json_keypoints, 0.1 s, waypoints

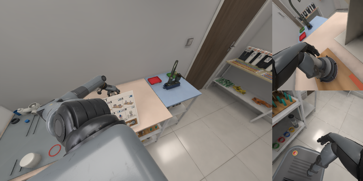R 190 -65 578, -37 37 -85, 90 -9 -43, 96, tips 17 -13 122, 29 106 123, 6 107 125, -18 107 121. L 262 649 907, 1 0 -100, -97 24 -1, 56, tips 17 -10 124, 27 -82 124, 6 -83 124, -13 -40 66. Base. Head 54 46. Camera 98 65 1564, 41 56 -72, 81 -59 0
{"right": {"points": [234.7, -110.0, 680.1, 138.1, -60.1, 603.0, 242.4, -70.3, 553.1], "thumb": [16.9, -12.7, 121.9], "index": [29.1, 106.0, 123.5], "middle": [5.6, 107.1, 124.6], "ring": [-18.0, 106.9, 121.1]}, "left": {"points": [260.7, 649.5, 1027.4, 224.8, 658.2, 907.1, 298.4, 640.3, 907.7], "thumb": [16.7, -10.3, 123.8], "index": [26.8, -82.2, 124.4], "middle": [5.6, -82.7, 124.2], "ring": [-13.1, -39.9, 66.2]}, "base": [0.0, 0.0, 0.000], "head": [0.943, 0.800]}

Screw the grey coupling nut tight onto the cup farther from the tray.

{"right": {"points": [234.7, -109.7, 680.2, 138.3, -59.8, 602.9, 242.6, -70.0, 553.2], "thumb": [16.8, -12.7, 121.9], "index": [29.1, 105.9, 123.5], "middle": [5.6, 107.0, 124.6], "ring": [-18.0, 106.8, 121.1]}, "left": {"points": [260.6, 649.3, 1026.8, 226.5, 658.1, 906.5, 296.8, 640.4, 907.2], "thumb": [16.7, -13.3, 122.8], "index": [26.8, -79.3, 124.4], "middle": [5.6, -79.7, 124.2], "ring": [-13.2, -39.9, 66.3]}, "head": [0.940, 0.799]}
